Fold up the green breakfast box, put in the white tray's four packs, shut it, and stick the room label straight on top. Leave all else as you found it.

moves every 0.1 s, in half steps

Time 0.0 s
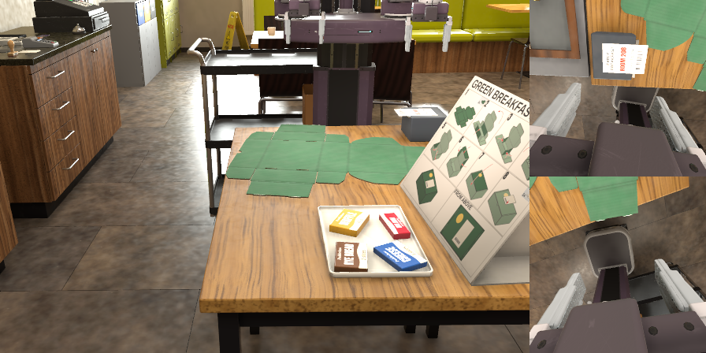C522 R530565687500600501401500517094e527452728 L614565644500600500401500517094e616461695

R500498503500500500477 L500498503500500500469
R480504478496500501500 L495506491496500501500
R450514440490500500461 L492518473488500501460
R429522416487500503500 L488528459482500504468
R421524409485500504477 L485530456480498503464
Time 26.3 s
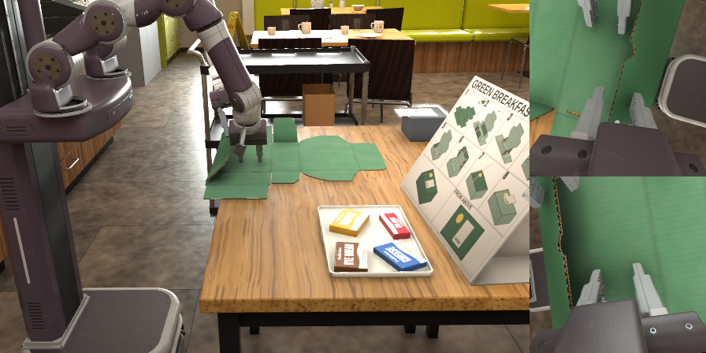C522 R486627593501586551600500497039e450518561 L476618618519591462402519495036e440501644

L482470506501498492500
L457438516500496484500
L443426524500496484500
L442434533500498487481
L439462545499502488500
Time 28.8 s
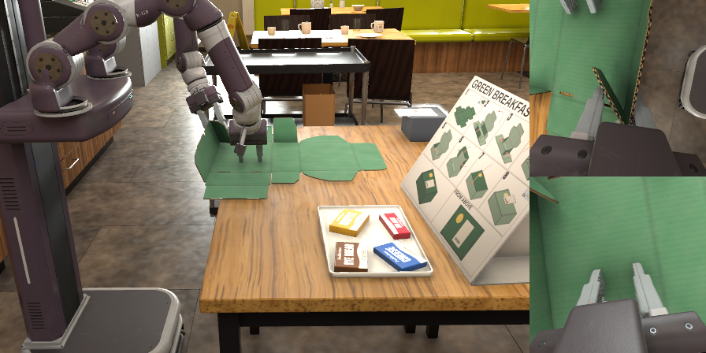C522 R486627593501586551600501497040e450518561 L463620626537583458410542503036e431503652

L475512461497502500490
L483508478497502500472
L494502492500500500500
hold
L502498499500502500522
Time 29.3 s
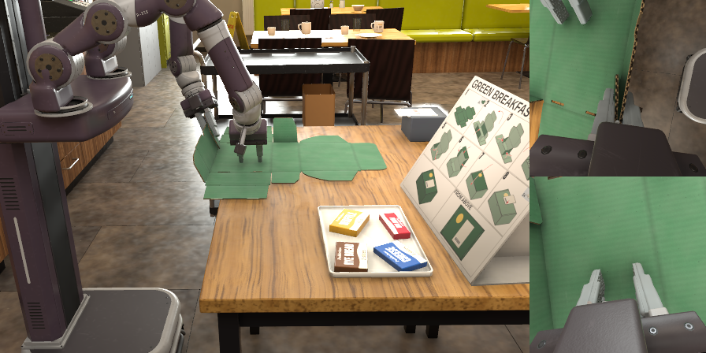C522 R486627593501586551600501497040e450518561 L460621622538582457410543503014e430505648

L509490511
L517480528501500502531
L520474548
L517472563500500500500
L512468587
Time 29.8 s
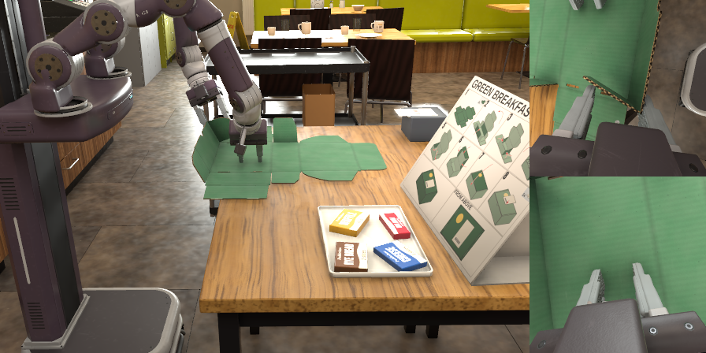C522 R486627593501586551600501497040e450518561 L463615634537582457410543504058e429500656

L516464602497500502513
L545466584485498517500
L579470555473498531516
L601474535465498540500
L608476524462496545507
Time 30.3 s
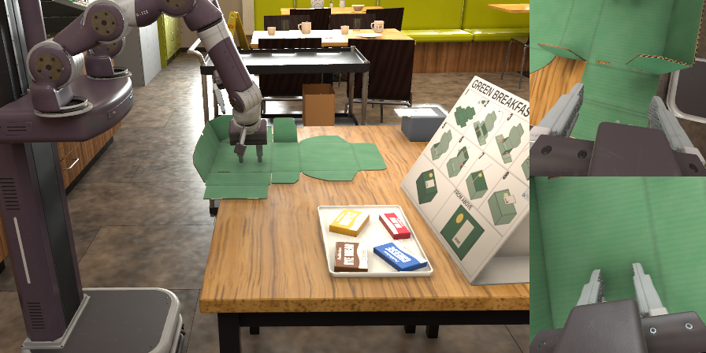C522 R486627593501586551600501497039e450518561 L481606651520578441402521496094e435500673

L609486506466496544500
L609498483470496539500
L609510458473496531500
L603522440477496523500
L580536424482498516500
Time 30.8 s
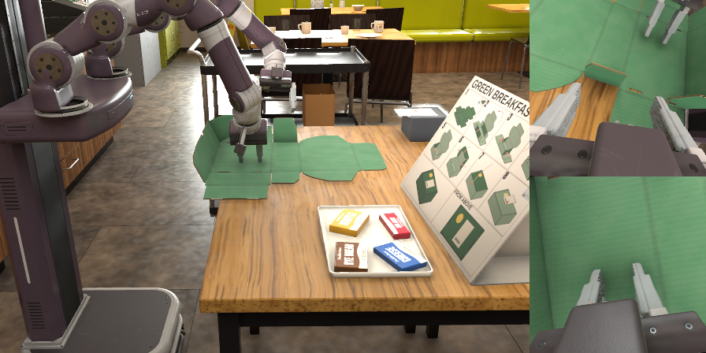C522 R486627593501586551600501497039e450518561 L508608643498565424401489493094e454527674

L555544421487498510500
L528532445
L511512476
L503500495499498498500
hold
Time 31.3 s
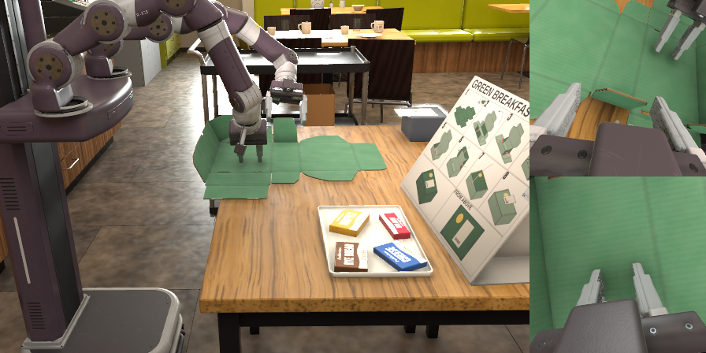C522 R486627593501586551600501497039e450518561 L513613634497562421401485492094e459540669

L501502494
L500514480
L500526464
L499532457
L499530460
